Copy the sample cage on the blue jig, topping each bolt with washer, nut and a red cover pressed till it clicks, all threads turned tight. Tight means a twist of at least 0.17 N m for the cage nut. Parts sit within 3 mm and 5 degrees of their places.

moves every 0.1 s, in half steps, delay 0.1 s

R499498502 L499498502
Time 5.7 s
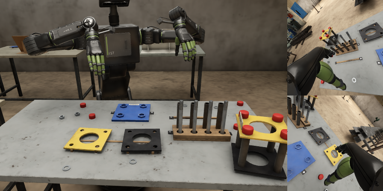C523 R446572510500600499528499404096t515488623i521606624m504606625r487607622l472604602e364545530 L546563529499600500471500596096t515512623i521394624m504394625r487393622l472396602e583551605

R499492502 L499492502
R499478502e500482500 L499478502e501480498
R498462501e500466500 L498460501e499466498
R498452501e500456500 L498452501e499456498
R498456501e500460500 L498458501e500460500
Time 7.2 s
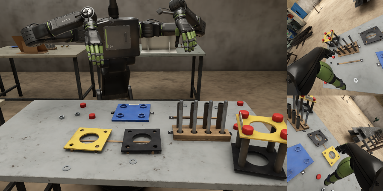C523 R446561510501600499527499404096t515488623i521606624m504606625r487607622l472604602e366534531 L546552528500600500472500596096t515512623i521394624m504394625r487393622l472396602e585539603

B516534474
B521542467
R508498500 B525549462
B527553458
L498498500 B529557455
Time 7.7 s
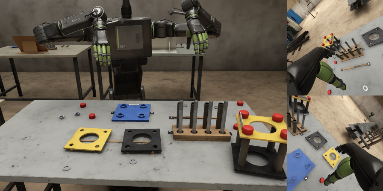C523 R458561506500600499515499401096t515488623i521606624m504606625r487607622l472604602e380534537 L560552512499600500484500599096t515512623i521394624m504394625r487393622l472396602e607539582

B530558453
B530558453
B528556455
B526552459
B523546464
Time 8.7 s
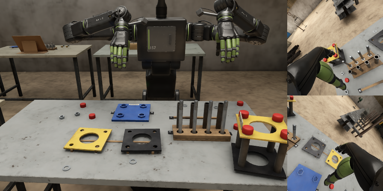C523 R477561495500600500490500401096t515488623i521606624m504606625r487607622l472604602e408534546 L577553475499600500510500600096t515512623i521394624m504394625r487393622l472396602e640539532

hold
hold
hold
hold
hold
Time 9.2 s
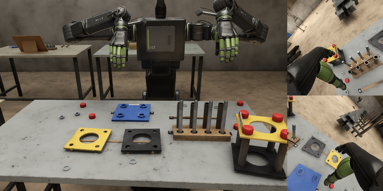C523 R477561496500600499490499401096t515488623i521606624m504606625r487607622l472604602e409534545 L577552476499600500509500600096t515512623i521394624m504394625r487393622l472396602e640539532

hold
hold
hold
hold
Li501500500r500511501l500502501
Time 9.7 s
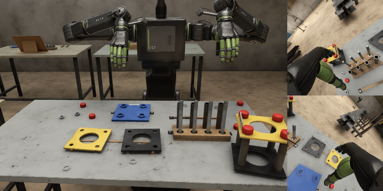C523 R477561496500600499490499401096t515488623i521606624m504606625r487607622l472604602e409534545 L577552476499600500509500600096t515512623i521394624m504394625r487393622l472396602e640539532

Li502500500m501500500r500542494l502524507
Li502500500m502500500r502563467l506554496
Lr503551448l507561468
Lr502523457l505539455
Ll501510465
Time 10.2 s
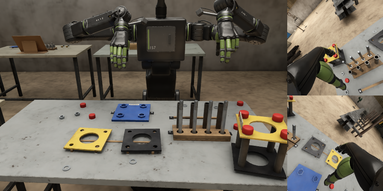C523 R477561495500600499490499401096t515488623i521606624m504606625r487607622l472604602e409534545 L577552476499600500509500600096t515512623i523394624m506394625r490460575l479462577e640539532

Ll500499484
Lr500500498
Lr500499496l501500497
Ri501500500r500489501l500498501 Lr500500498
Ri502500500m501500500r500458494l502476507 Lr500500498
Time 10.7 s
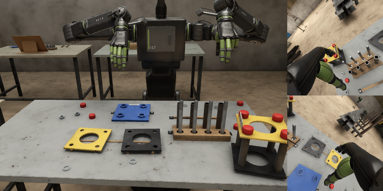C523 R477561495500600499490499401096t515488623i521606624m504606625r487604622l472604603e409534545 L577552476499600500509500600096t515512623i523394624m506394625r490460568l479461560e640539532

Ri502500500m502500500r502437467l506446496 Lr500500498
Rm502500500r503449447l507439468
Rr502477457l505461455
Rl501489465
Rr500500496l500500486
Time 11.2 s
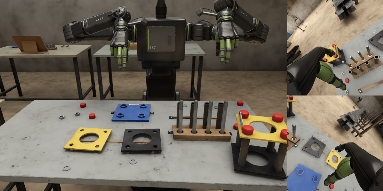C523 R477561496500600499490499401096t515488623i523606624m506606625r490539571l479538566e409534545 L577552476499600500509500600096t515512623i523394624m506394625r490460566l479461560e640539532

Rt500501500i501499500m500499500r500501495l500501493 Lt500499500i501501500m500501500
R509502495500496500500t500512501i500485501m500488500 L498504498t500488501i501515501m500512500
R526506485500492500500i500485501 L495512495500502500500i500515501
R541512475500486500500t500514501i500487500m500488500 L493520491t500486501i500513500m500512500
R552518465500482500500t500512500i500489500m500488500 L490524487500502500500t500489500i500512500m500512500
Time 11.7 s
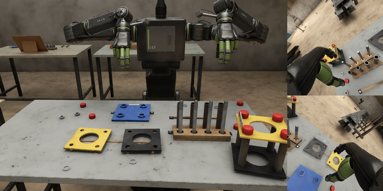C523 R482563492500600500496500400077t515500624i523590625m506594625r490540566l478539559e412535542 L576555475499600500510500599077t515500624i524410625m506406625r490460566l479461560e640540532

R558522461500478500500t500513500i500488500m500488500 L488530483500504500500t500488500i500512500m500512500
R560524460498476500500t500513500i500488500m500488500 L486534482498504500500t500487500i500512500m500512500
R558524461498472498500t500512500i500489500m500488500 L486534482498504500500t500488500i500510500m500512500
R558524463498470498500t500509500i500495500m500489500 L484536484500504500500t500490500i500505500m500511500
R558522463498468498500t500502500i500496500m500495500 L484534482500506500500t500498500i500504500m500505500
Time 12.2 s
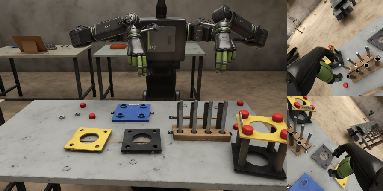C523 R498569481500600500520500402040t515519624i523573625m506575625r490540566l478539559e422539532 L572564469499600501514500599041t515482624i524427625m506425625r490460566l479461560e638545530

R560522464500466500500t500502500m500497500e539512471 L484536482t500497500m500503500
R560524466500466500500t500503499i500497499m500497499e539510473 L486536482498504500500t500497499i500503499m500502499
R561524468498466498500t501515497i499492499m500492498r500500497l501501498 L486534482498504500500t501485497i499508499m500508498r500499498l500500498
R561526468498464498500t500506499i500497500m500497499r500500499l501500500 L484534482500504500500t500495499i500503500m500503499r500500499l500500499
R561526468500464498500t500497501i501503501m500502501r500500501 L484534482500504500500t500503501i500497501m500498501r500500501l500500501
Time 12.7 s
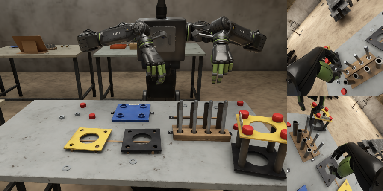C523 R515576472500600500550500413023t516529623i523567625m506567624r490540565l479539558e434543525 L568574463499600500518500598024t516471623i523433625m506432624r490460565l479461559e635549528

R561528468500464498500i501505501 L486536482500504500500r500500501l500500501
R561526468498464498500r500500501l500500501 L486536482498504500500
R561526470498464498500i500501500 L486532484498504500500i500499500
R557526471498466498500 L489530489500504500500
R547526476500470498500 L491524493500504500500
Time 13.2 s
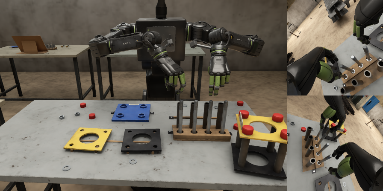C523 R532584463500600500576500435035t515522624i524572626m506571625r490540566l479539560e449548519 L565584458499600500522500598036t515479625i524428626m506428625r490460566l478461560e632554526

R536520483500476500500 L494520497e498506500
R519512492498484500500 L496512500
R506504497
R498500502
hold
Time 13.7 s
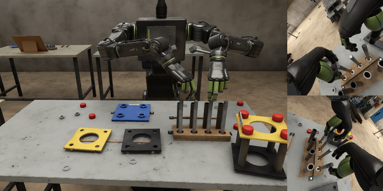C523 R537588460500600500583500445035t515521625i524572626m506572625r490540566l479539560e456550517 L564588457499600500523500597036t515479625i524428626m506428625r490460566l478461560e632554526

hold
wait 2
R497496504 L498494502
L497494504
hold
hold
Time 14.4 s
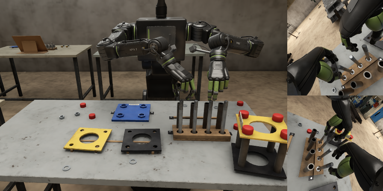C523 R537587460500600500583500445035t515521625i524572626m506572625r490540566l479539560e456550517 L564587458499600500523500597036t515479625i524428626m506428625r490460566l478461560e632554526

R498500502t500502500i500498500m500499500 L498500502t500498500i500502500m500501500
R496514500t500506500i500494500m500495500 L498516500t500494500i500506500m500505500
R494530501 L500532500500502502500
R492540501t500505500i500494500m500495500 L498540500t500495500i500506500m500505500
R494540501t500505500i500494500m500495500 L498538500t500495500i500506500m500505500
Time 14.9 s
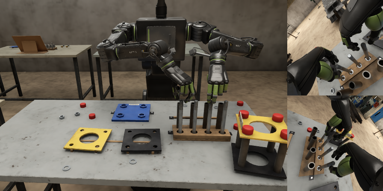C523 R536593460500600500583500445024t515527625i524566626m506567625r490540566l479539560e455553518 L564593457498600501524500597025t515473625i524434626m506433625r490460566l478461560e632557527

R496528500t500504500i500494500m500495500 L498530502t500495500i500506500m500505500
R498518502t500504500i500494500m500495500 L498518502t500496500i500506500m501505500
R498506502t500505500i500494500m500495500 Lt500495500i500506500m501505500
Rt500505500i500494500m500495500 L498500502t499495500i500506500m500505500
Rt500505500i500494500m500494500 Lt499495500i500507500m500506500
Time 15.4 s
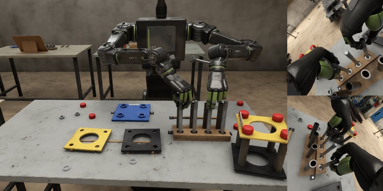C523 R536598459500600500583500445010t516533625i524557626m506560626r490540566l479539560e455556518 L564598457498600501523500597011t515467625i524443626m507440626r490460566l478461560e632559527

Rt500502499m500498499 Lt500496499i499503499m500502499
Rt500509497i499496498m500496497r500500499l500500499 Lt501489496i499505497m500505497r500500498l501500498
Rt501517494i498494497m500493496r500500497l501500497 Lt502481493i498507496m499508495r500500497
Rt502521492i498492496m500491495 Lt503480492i498509496m499509495r500500497l501500497
Rr500500497l501501497 Li498509497m499510496r500500497
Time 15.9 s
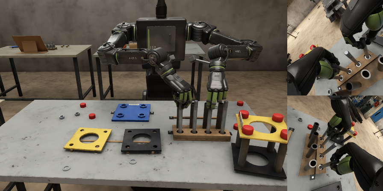C523 R536598459500600500583500445006t516535624i524554625m506559625r490540564l479539557e455556518 L564598457498600501523500597007t515464624i524445625m506441625r490460563l479461557e632559527

Rt501519493m499490495r500500497l501500497 Lr500500497l501500497
Ri497492497r500500497l500500498 Lr500500497
Rr500500497l500500498 Li498510496m500511495r500500497l500500498
Lr500499497l500500498
R499484504m500489495r500501497l500501498e501486496 L498484502
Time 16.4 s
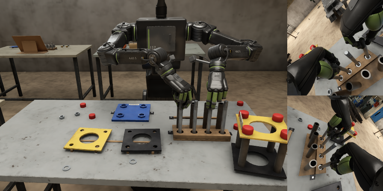C523 R536598459500600500583500445005t516536624i524554625m505559625r490540560l479539554e455556518 L564598457498600500523500597006t516464624i525446625m507441625r490460559l479461554e632559527

R499460504t501512496i499494498m500492497l500501498 L498462502r500499498l500499498
R495444505500498500500t501513496m500491497r500501498 L499438504498502500500e499474492
R489442509500494500500t501515495i498493497m500490496r500501498l500501499 L497420506500508500500e499464490
R475446525500488500500t501517494i498492497m500489495l500501499 L491408509500516500500r500499499l500499499e497462488
R453448546500478500500t501518493r500501499 L482398516500524500500e494460487
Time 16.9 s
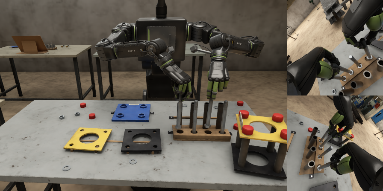C523 R534587462500600500586500449005t516536624i524554625m506559626r490541557l478541552e452550518 L564583458497600500529500596006t516464624i525446625m507441625r490459557l478460552e632552526

R433452565500470500500r499501499l500501499 L471398530500528500500
R423460576500466498500 L457408544500528500500i497508497r499499499l500499499
R421470580500466498500 L445424557500526500500
R422484584500466500500e424506542 L436444566500524500500
R422494586502464502500e429508545 L428464571500522500500
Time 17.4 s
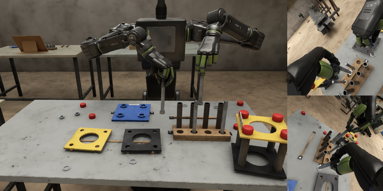C523 R514579481500600499597499475005t516536624i524554625m506559626r490542556l478542551e431550527 L552562470498600500552501585006t516464624i524445625m507441625r490458556l478458550e629544522

R424502586502462500500e433512548 L422482572500520500500
R424510586502462500500e434516554 L418502569502518500500
R424512588502462500500 L417516565502518500500
R426514588502462500500 L417530559500516500500
R428516587500462500500 L418540552500516502500
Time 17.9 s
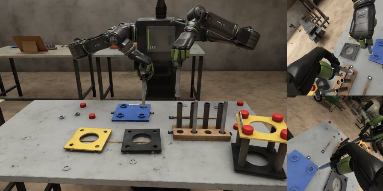C523 R494581503500600500600500510005t516536624i524554625m506559626r490542556l478542551e413554542 L531564487499600501566500575006t516464624i524445625m507441625r490458556l478458550e618544515

R430516589500460500500 L421548548500516502500
R435516591502460502500 L423552546500518500500
R435518593502460502500 L421554546500520500500
R435520591502462500500 L423554542500520500500
R442526584502464500500e468494566 L424556542500522500500
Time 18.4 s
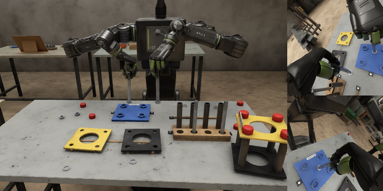C523 R475587526500600500590500544005t516536624i524554625m506559626r490542556l478542551e401555561 L509579498499600502578500563006t516464624i524445625m507441625r490458556l478458550e602552509

R456532566502468502500e476492551 L424554542498522502500e440528491
R473526544502478502500 L432550539498522502500
R490512519 L445544531500520502500
R501500506500498500500 L466530518500512502500
L487512510
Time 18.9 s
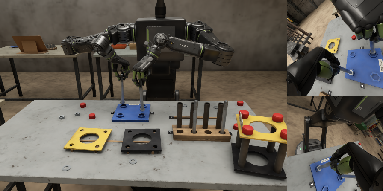C523 R468592536500600501581500558005t516536624i524554625m506559626r490542556l478542551e397554569 L492592507499600502588500548006t516464624i524445625m507441625r490458556l478458550e589559507

hold
hold
hold
Rt500517494m500488494r500501500
R504498500 L506496501
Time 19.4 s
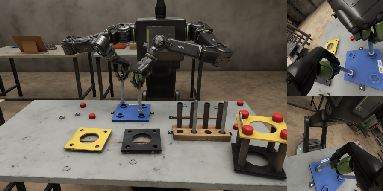C523 R468592536500600500581500558005t516536624i524554625m506559626r490542556l478542551e397554569 L491592507498600502588501548006t516464624i524445625m507441625r490458556l478458550e589560508

R506498501
L504496501500502500500
hold
L502496502
hold
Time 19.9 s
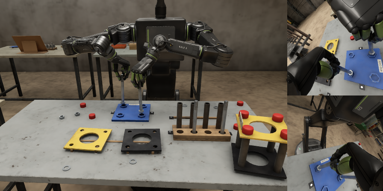C523 R469592536500600501581500558005t516536624i524553625m507559626r490543556l478542551e397554568 L492592507498600502588501547006t516464624i524445625m507441625r490458556l478458550e589560508

R502498502500498500500 L502498502500508500500
R502500502500496500500 L502498500500516500500
R504500501500494500500 L502498500500520500500
R504500500500494502500 L500498502500522500500
R502502502500494502500 L500498500500522502500
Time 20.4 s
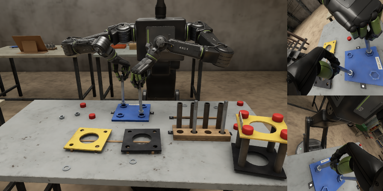C523 R469593536500600501579500561005t516536624i524553625m507559626r490543556l478542551e398555567 L492592507499600502594500535006t516464624i524445625m507441625r490458556l478458550e590560508

R502500502500494500500 L500498500500520502500
L502498502500520500500
L502498502500522500500
L500498500500522500500
L500498500500520500500
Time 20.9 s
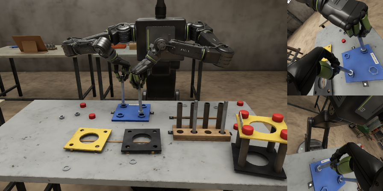C523 R469594536500600501577500563005t516536624i524553625m507559626r490543556l478542551e398555566 L491593506499600503599500515006t516464624i524445625m507441625r490458556l478458550e591560508

L502498502500520502500
L502498502500520502500t502483494i497510496m499512494r500499500
hold
hold
hold
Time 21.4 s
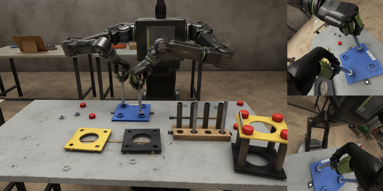C523 R469594536500600501577500563005t516536624i524553625m507559626r490543556l478542551e398555566 L491593506499600503600501503007t516465624i524445625m507442625r490457556l478458550e590560508

hold
R502498502
L502498504
hold
hold
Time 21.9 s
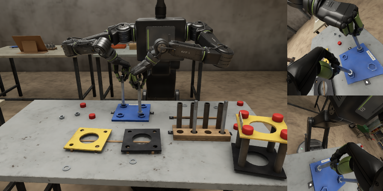C523 R469594535500600501578500563005t516536624i524553625m507559626r490543556l478542551e398555566 L491594506499600503600501503007t516465624i524445625m507442625r490457556l478458550e590561508

hold
R502496502498498500500 L504496501
R504496501498496500500 L506496501498498500500
R504498501500496500500t501518494i498493497 L508496501
R504498501500496500500 L508496501500498500500
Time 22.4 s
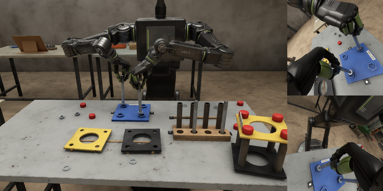C523 R469594535500600500576500565005t516536624i524553625m507559626r490543556l478542551e398556566 L492594506499600502600501504007t516465624i524445625m507442625r490457556l478458550e591561508

R502504504500496500500 L506500499
R502508504 L502504502500498500500
R502512502 L502508502t503482493i498509496m498511494
R502512502 L502508502
R502506502
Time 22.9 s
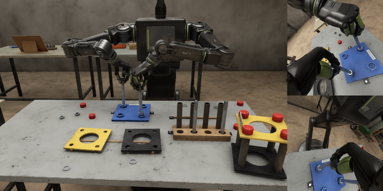C523 R469597535500600500575500566005t516536624i524553625m507559626r490543556l478542551e399557566 L492595506499600502600501505006t516465624i524446625m506442625r490457556l478458550e591561508

L504504501
hold
L502504502
R502500502t501514495i498495498m499490495 L502506502t502486496i499506498m500508497
R502500502500502502500t500505499i499498500m500497499 L502506502500502500500t501495499i500502499m500503499
Rt500499500i500501500m500501500 Lt500501500i500499500m500499500
R502498502500502500500t500497500i500503500m500503500 Lt500503500i500496500m500497500
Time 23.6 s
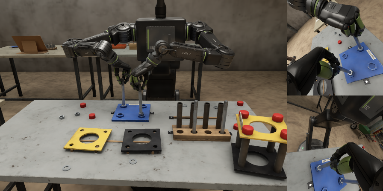C523 R469597535499600500576500565007t516535625i524554626m506559626r490543556l478542551e399557566 L492595506498600502600502504007t516466624i524446625m505442625r490457556l478458550e591562508

R502496502t500495500i500505500m500505500 L504500501t500504499i500494500m500495500
R502474502t500485499i501518499m500515499r500498503l501498504 L502476502t499513500i500483500m500485500r500502503l501502504
R502452502t500488500i500517500m500511500r501497504l500499503 L504454501500502500500m500488500r500501503l500501503
R507450495500504500500t499493500i500511500m500506500r500500505l501498506 L510452499t499508500i500490500m501493500r500502506l501502506
R514460484500512500500i499503500r500499503l500499503 L521462491t500501500r500501504l500501503
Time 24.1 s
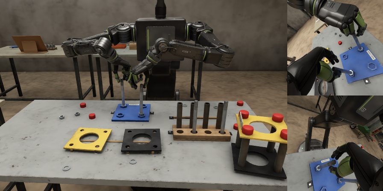C523 R469591535500600500576500565035t516522624i524571625m506573626r490541559l478541554e399555564 L493590506499600503600501503035t515478624i524429625m505428625r490458559l478460553e591558508

R533472458500524500500l500500503 L547474476e541482503
R550478431500536500500r500500502l500500502 L574482463500502500500m500500501r500500502l500500502
R562484418500540500500r500500502 L591484453500504500500r500500502
R568490417500540500500r500500502 L597486452r500500502
R573492421500540500500r500500502l501500501 L597486450500502500500r500500502l501500502
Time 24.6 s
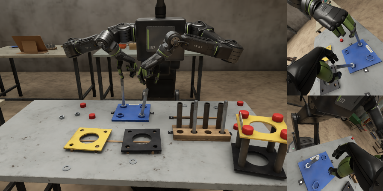C523 R481585520500600501591500541036t515521625i524572625m506572626r490541563l478540558e406556551 L509584497499600502600501501035t515478624i524428625m506428626r490459564l478461558e607556511

R575496424498540500500r500500502e547496438 L595488452500504498500
R578498426498538500500r500500502 L595492452
R580500428498536500500l500499501 L597494450498502500500r500501501
R582502431498534500500 L596500448498502500500
R584502431498534500500 L594504446e537494522
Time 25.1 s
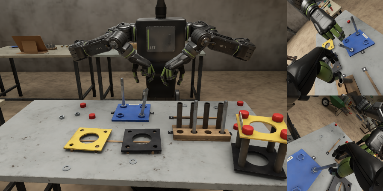C523 R501585499500600501600500508036t515521625i524572625m506572626r490540566l479539559e421555535 L535582483499600501600501499035t515478624i524428625m506428626r490460566l479461559e622556518

R584502431498534500500 L592506446500502498500e528492517
R584502431498534500500 L592506446e520494512
R582502431498536500500 L590508445500502500500e513496508
R582502431498538500500 L590508445498504500500
R582502431498540500500 L590506445498504498500
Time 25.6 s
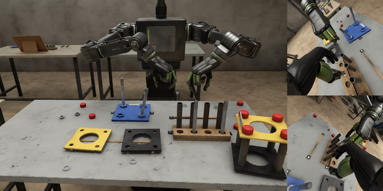C523 R524586480499600501597501476036t515521625i524572625m506572626r490540566l479539560e441553522 L560585468498600501600502497035t515478624i524428625m506428626r490460566l479461559e628554522

R581504434498542500500 L586506445
R581502434496546500500 L571508455498502498500
R579504434496546500500e596478478 L550506468
R566504446498540500500 L526502485
R549506460498532500500
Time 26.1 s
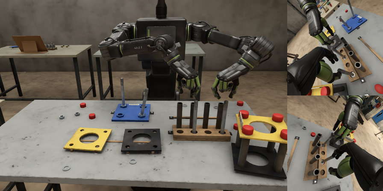C523 R547587462499600500580501440036t515521625i524572625m506572626r490540566l479539560e465548516 L580587455499600500600502495035t515478624i524428625m506428626r490460566l479461559e626553520

R526504479498520500500
L496496502500500498500
L496496502
hold
hold
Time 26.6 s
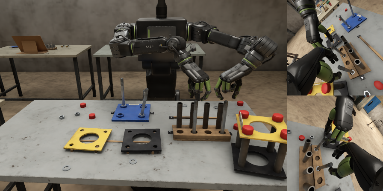C523 R552587458499600500572500431035t515521625i524572625m506572626r490540566l479539560e470547516 L580587455500600500600500495035t515478624i524428625m506428626r490460566l479461559e626553520

hold
R498498502 L496498502
R496498502
hold
hold
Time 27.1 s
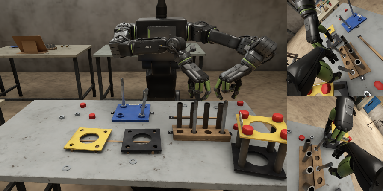C523 R552588458499600500572500431035t515521625i524572625m506572626r490540566l479539560e470547516 L580587455500600500600500495035t515478624i524428625m506428626r490460566l479461559e625553520

hold
R496514502t500506500i500496500m500494500 L498514502t500496500i500504500m500506499
R494530503 L498532502500502500500
R492540503498500498500t500506500i500496501m500494500 L498540502t500496500m500505500
R494538503t500505500i500496501m500494500 L498536502t500496500i499503500m500504500
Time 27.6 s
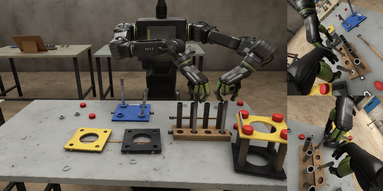C523 R552592458500600500572500431026t515526625i524569625m506567626r490540566l479539560e469551516 L580592455499600500600501494028t515475624i524432625m506433625r490460566l479461559e625555520

R496528502t500505500i500495500m500494500 L498528502i500503500m500504500
R499516504t500505500i500493500m500494500 L499516504t500496500i500503500m500505500
Rt500505500i500493500m500494500 Lt500496500i500503500m500504500
R499500504t500505500i500493500m500494500 Lt500496500i500503500m500504500
Rt500501499i500493499m500499499 L498496502t500496500i500503500m500505500
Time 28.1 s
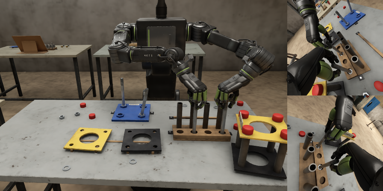C523 R551598458500600499573499431011t515533625i524560626m507559626r490540566l479539560e469554516 L580598455499600500600501494017t515469624i524436625m506439625r490460566l479461559e625557521

R498498502t500500499i500493499 Lt500496500i500503500m500505500
Rt500505498i500497499m500496498 L498498502t500496500i500503500m500501500
Rt501513497i499496499m499492498r500500498l500501498 Lt500501500i500504501m500499500
Rt502518495i498495498m499491497r500500497l501500497 Lt500496499i499500500m500503499
Rl501501497 Lt500489497i499503499m500508497r500499498l500500498
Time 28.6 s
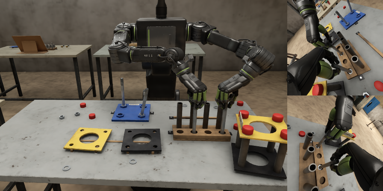C523 R551598458500600499573499431008t515534624i524556626m506557626r490540565l478539559e469554516 L580598455499600500600501494012t516467625i524441626m506441626r490460566l479461559e625557521

Ri498493497r500500497l501501497 Lt501483494i499505497m499510496r500500497
Rr500500497 Lt501487496i499504498m499508497r500500497l501500497
Rl500500498 Lt500487496i499505499m499508497r500500497
Rr500500497l500500498 Lt500488496r500500497l501499498
R496496502 Lt499488496i499505498r500500497l500500498
